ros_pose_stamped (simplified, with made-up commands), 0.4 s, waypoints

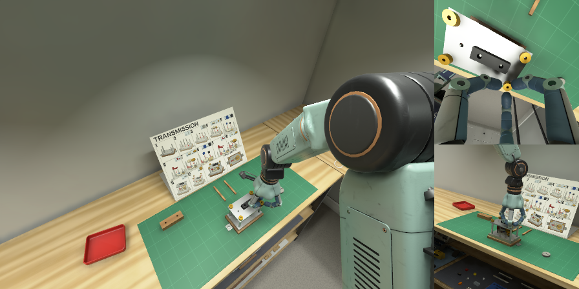R 420 -10 91, 0 1 -100, 44 -90 -1, 19, tips 0 -17 132, 15 9 133, -15 8 132. Base. Camera 57 201 724, 75 -8 -66, -11 -99 0
pose: {position: {x: 0.4200, y: -0.0098, z: 0.0915}, orientation: {x: -0.975, y: -0.224, z: -0.001, w: 0.004}}
gripper: {position: 0.0186}
thumb: {thumb_x: 0.0000, thumb_y: -0.0174, thumb_z: 0.1324}
index: {index_x: 0.0150, index_y: 0.0086, index_z: 0.1328}
middle: {middle_x: -0.0150, middle_y: 0.0085, middle_z: 0.1323}
base: {forward: 0.0000, left: 0.0000, turn_left: 0.000}

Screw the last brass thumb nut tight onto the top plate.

pose: {position: {x: 0.4199, y: -0.0099, z: 0.0915}, orientation: {x: -0.757, y: -0.653, z: 0.000, w: 0.004}}
gripper: {position: 0.0184}
thumb: {thumb_x: 0.0000, thumb_y: -0.0173, thumb_z: 0.1324}
index: {index_x: 0.0148, index_y: 0.0085, index_z: 0.1327}
middle: {middle_x: -0.0151, middle_y: 0.0085, middle_z: 0.1322}
base: {forward: 0.0000, left: 0.0001, turn_left: 0.000}
